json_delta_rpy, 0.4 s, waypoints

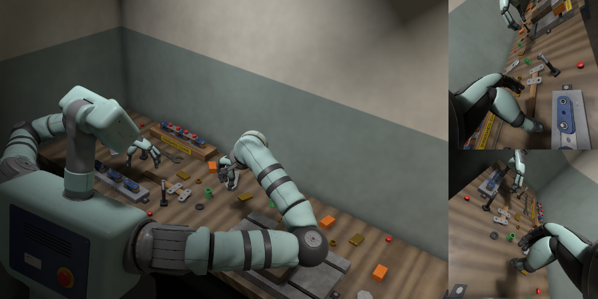R 472 -185 126, 0 0 -100, 58 81 0, 26, tips 13 20 104, 17 59 105, 4 58 105. L 466 108 89, -1 1 -100, -52 85 1, 73, tips 12 3 104, 18 -82 105, 3 -82 105. Base. Camera -497 -643 942, 75 37 -55, 46 -89 4

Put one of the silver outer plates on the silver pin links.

{"right": {"position": {"x": 0.1, "y": -0.3, "z": -0.1}, "rotation": {"roll": 0.1, "pitch": 0.0, "yaw": 0.0}, "grip": 0.33, "thumb": {"thumb_x": -0.1, "thumb_y": 0.1, "thumb_z": 0.0}, "index": {"index_x": 0.9, "index_y": -0.8, "index_z": 0.0}, "middle": {"middle_x": 0.0, "middle_y": 0.1, "middle_z": 0.0}}, "left": {"position": {"x": 22.7, "y": -64.2, "z": -6.2}, "rotation": {"roll": -0.3, "pitch": -0.5, "yaw": 31.0}, "thumb": {"thumb_x": 0.1, "thumb_y": 0.0, "thumb_z": 0.0}, "index": {"index_x": 0.0, "index_y": 0.1, "index_z": 0.0}, "middle": {"middle_x": 0.0, "middle_y": -0.2, "middle_z": 0.0}}, "base": {"forward": -0.6, "left": 0.1, "turn_left": 0.0}}
